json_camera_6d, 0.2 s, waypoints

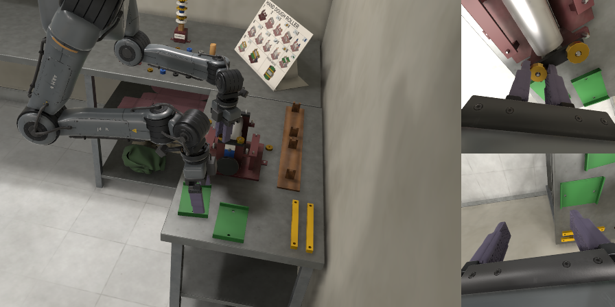R -74 105 1190, 7 79 61, 10 -62 78, 94. L -26 -60 1547, -10 77 63, 64 54 -55, 26. Base. Camera 1084, 10 -77 -62
{"right": {"position": [-0.074, 0.105, 1.190], "rotation": [-0.993, -0.004, 0.121, 0.098, -0.618, 0.780], "gripper": 0.094}, "left": {"position": [-0.026, -0.060, 1.547], "rotation": [0.764, -0.343, 0.547, 0.637, 0.536, -0.554], "gripper": 0.026}, "base": [0.000, 0.000, 0.000]}

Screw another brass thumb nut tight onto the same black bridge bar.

{"right": {"position": [-0.074, 0.105, 1.189], "rotation": [-0.993, -0.004, 0.121, 0.098, -0.618, 0.780], "gripper": 0.094}, "left": {"position": [-0.026, -0.060, 1.545], "rotation": [0.901, -0.196, 0.388, 0.422, 0.605, -0.675], "gripper": 0.020}, "base": [0.000, 0.000, 0.001]}
